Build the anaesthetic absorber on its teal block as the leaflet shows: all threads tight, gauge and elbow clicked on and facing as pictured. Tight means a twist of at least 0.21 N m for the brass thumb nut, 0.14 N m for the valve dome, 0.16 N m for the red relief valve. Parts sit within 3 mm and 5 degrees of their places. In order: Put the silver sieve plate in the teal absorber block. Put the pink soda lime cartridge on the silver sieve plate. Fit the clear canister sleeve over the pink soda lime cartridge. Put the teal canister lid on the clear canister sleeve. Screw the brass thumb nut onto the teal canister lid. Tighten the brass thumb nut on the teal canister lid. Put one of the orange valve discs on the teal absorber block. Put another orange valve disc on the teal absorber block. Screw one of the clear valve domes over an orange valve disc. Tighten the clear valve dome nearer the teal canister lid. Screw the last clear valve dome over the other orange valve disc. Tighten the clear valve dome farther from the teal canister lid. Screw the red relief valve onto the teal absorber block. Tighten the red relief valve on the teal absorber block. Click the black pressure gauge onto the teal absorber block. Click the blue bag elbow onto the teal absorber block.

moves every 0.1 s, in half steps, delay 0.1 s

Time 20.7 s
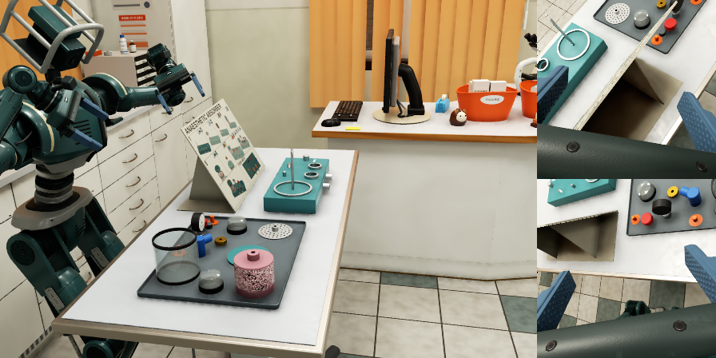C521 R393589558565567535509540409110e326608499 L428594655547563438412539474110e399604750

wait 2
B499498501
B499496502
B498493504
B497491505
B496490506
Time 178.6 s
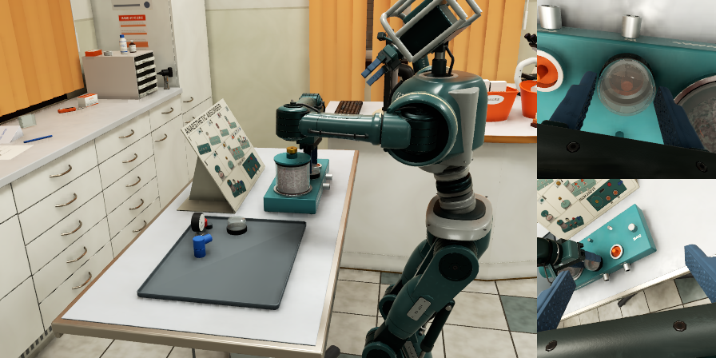C521 R577589701426567495530540587110e643618732 L526651649499600501468500405064e510592576

L500498500498492499500
L500500500500454500500e500490497
L499500502500414500500
L498500499500398500500
L500500500499394502500
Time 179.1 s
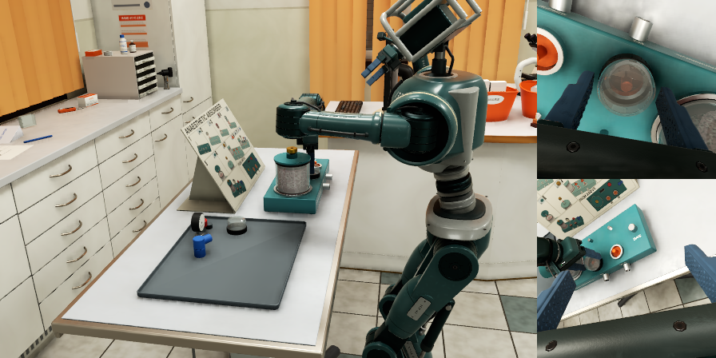C521 R577589701426567495530540587110e643618732 L526651649500600500511500401064e510590576

L500500500499392502500
L500500500500392500500
L500500500502394501500
L500500500499394502500
L500500500500392500500
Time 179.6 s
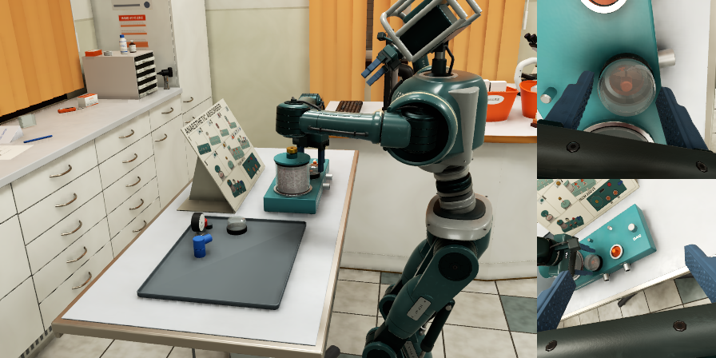C521 R577589701426567495530540587110e643618732 L526651649500600500594500466064e510589576

L500500500500392500500
L500500500499394502500e502488501
L500500500499394502500
L500498500500392500500
L500500500500392500500
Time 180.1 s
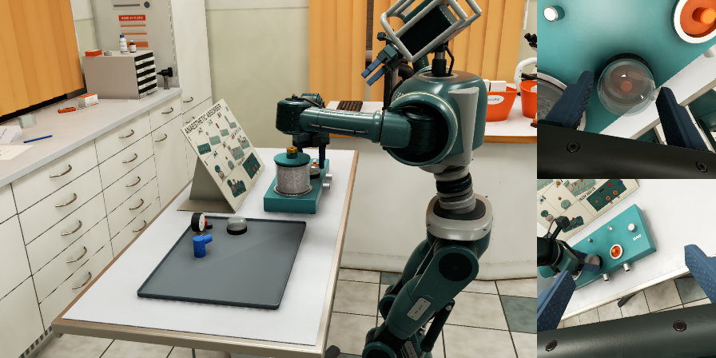C521 R577589701426567495530540587110e643618732 L526651649500600500578500563064e510588576

L500500500500394500500
L500500500499394502500
L500500500499394502500
L500500500500392500500
L500500500500392500500
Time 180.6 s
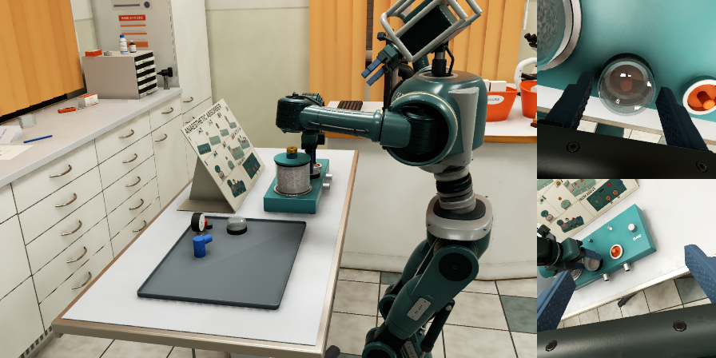C521 R577589701426567495530540587110e643618732 L526651649500600500488500599064e510586576

L500500500499394502500e503484503
L500500500499394502500
L500500500500400500500
L500500500500438500500
L500500500500478500500
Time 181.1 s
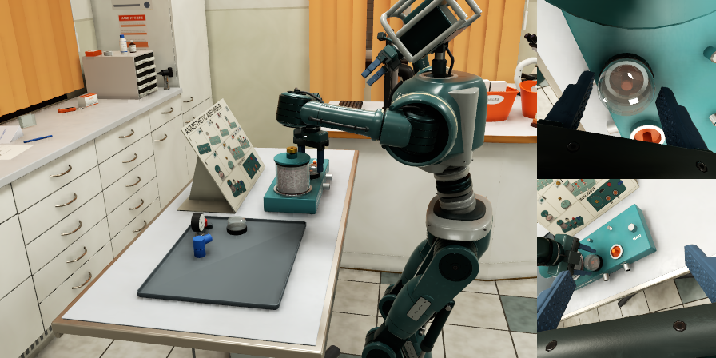C521 R577589701426567495530540587110e643618732 L526651649500600500418500557064e511583576

hold
L500500500500500500460
L500500500500502500460
L500500500500502500460
L500500500500500500460
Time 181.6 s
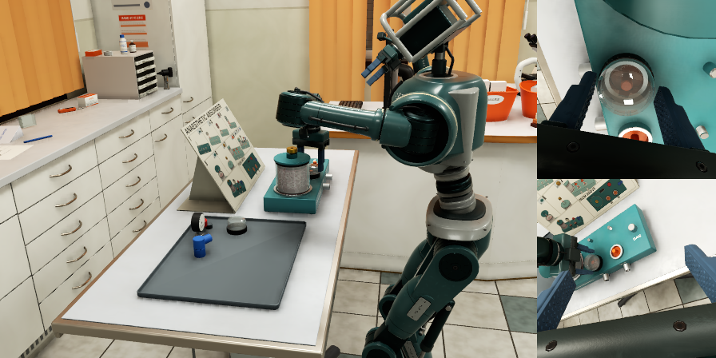C521 R577589701426567495530540587110e643618732 L526651649500600500416500554054e511583577

L500500500500500500490
L500500500500500500490
L500500500500500500490
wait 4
L500500500500546500500
L500500500500590500500
L500500500501606498500
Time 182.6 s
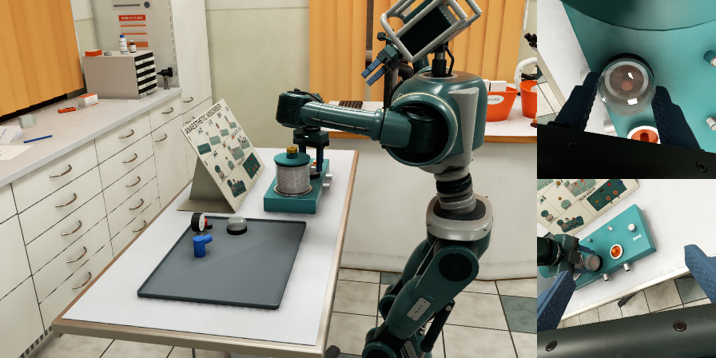C521 R577589701426567495530540587110e643618732 L526651649500600500438500578054e511584576

L500500500501606498500
L500500500500606500500
L500500500500608500500
L500500500501608498500
L500500500501606498500
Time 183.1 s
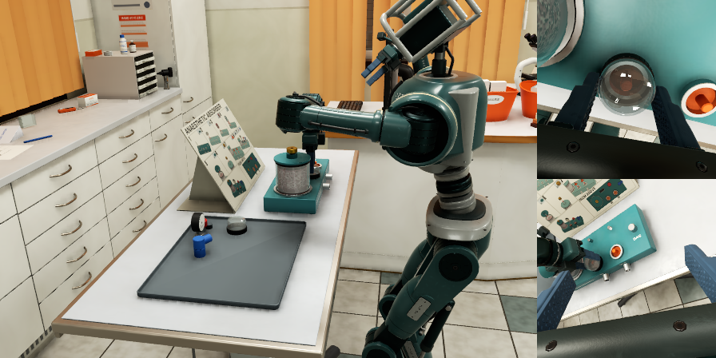C521 R577589701426567495530540587110e643618732 L526651649499600500534500594054e510587576

L500500500501606498500
L500500500501608498500
L500500500501608498500
L500500500500606497500
L500500500500606497500
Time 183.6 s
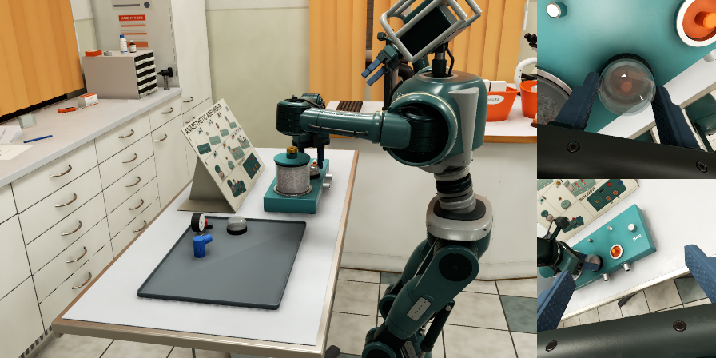C521 R577589701426567495530540587110e643618732 L526651649499600500599501511054e510589576

L500500500500608497500
L500500500500608497500
L500500500500606497500e500500500
L500500500500606497500
L500500500500606497500
